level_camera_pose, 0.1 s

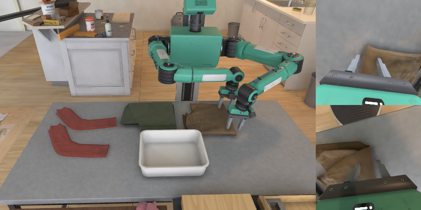R 398 781 1172, -14 99 0, 99 14 2, 51. L 401 780 981, -14 99 0, -99 -14 -3, 51. Base. Camera 815, 0 55 83, 100 -1 0
R599695543486599500599514502051 L600695495486599500401486497051 B500500500

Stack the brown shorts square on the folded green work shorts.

R599697543 L600697495486599500401486497051
